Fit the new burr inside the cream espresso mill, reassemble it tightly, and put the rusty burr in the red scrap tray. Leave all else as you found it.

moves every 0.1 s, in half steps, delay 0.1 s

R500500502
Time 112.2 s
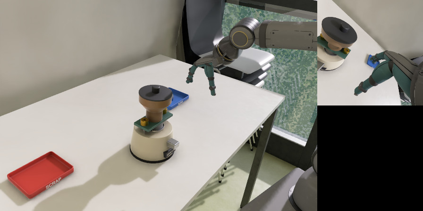C530 R536595448500600500438500578080t513490603i520589604m505590605e618543382

hold
Ri501500500
Rm501500500
Ri502500500m502500500
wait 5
R502494502
R502480502e500482500
R500462502e500464500
R500448502e500450500
R500448500e500448500
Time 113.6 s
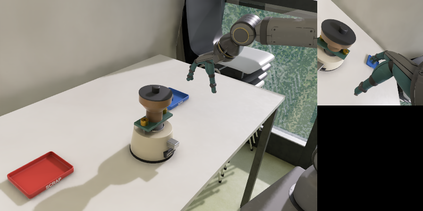C530 R536590448500600500438500578080t513490603i520589604m505590605e618538382

R500458500e500452500
R500476502e500468500
hold
hold
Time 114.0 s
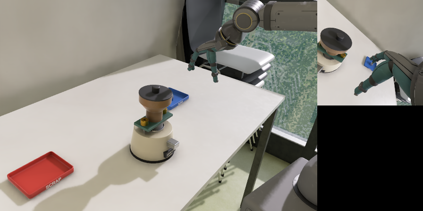C530 R536584448500600500438500578080t513490603i520589604m505590605e618532382

hold
hold
R500488500
R500480500
R500472500
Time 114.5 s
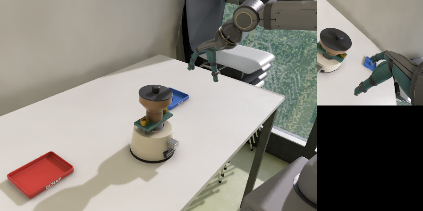C530 R536583448500600500438500578080t513490603i520589604m505590605e618532382

R502472502
R502480502
hold
hold
